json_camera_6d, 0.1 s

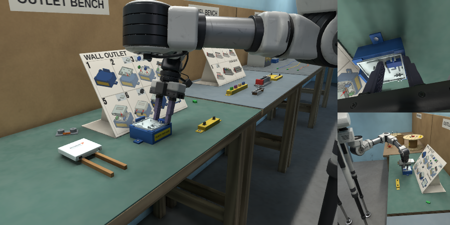R -22 18 841, -19 98 5, 79 18 -59, 38. Base. Camera 1139, -1 -95 -31
{"arm": {"position": [-0.022, 0.018, 0.841], "rotation": [0.584, 0.070, 0.809, 0.790, 0.181, -0.586], "gripper": 0.038}, "base": [0.000, 0.000, 0.000]}

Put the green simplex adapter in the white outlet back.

{"arm": {"position": [-0.022, 0.011, 0.840], "rotation": [0.584, 0.069, 0.809, 0.790, 0.181, -0.586], "gripper": 0.038}, "base": [0.000, 0.000, 0.000]}
